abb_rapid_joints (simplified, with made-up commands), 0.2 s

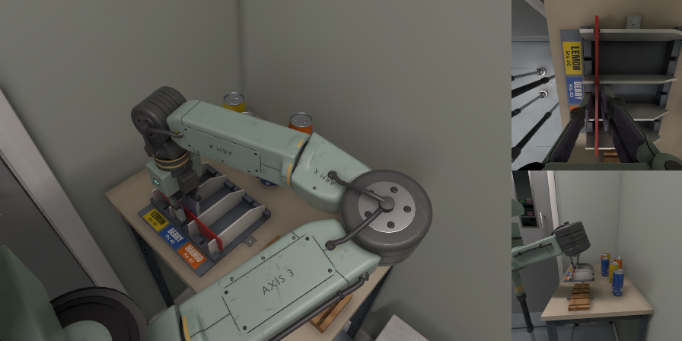R joints 21 107 -78 130 -70 88 15, 466 257 59, 0 0 -100, 100 8 0, 16. Torso joints 576. Base. Camera 290 -186 645, 44 53 -72, 76 -65 -1
MoveAbsJ [21.3,106.6,-78.1,130.0,-69.9,88.4,15.4], v10, fine, tool0;
g_MoveTo 16.0;
Set_torso [576.3];
Set_base [0.0,0.0,0.0];

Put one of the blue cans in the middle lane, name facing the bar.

MoveAbsJ [21.5,107.4,-76.3,129.2,-68.2,89.4,14.9], v80, fine, tool0;
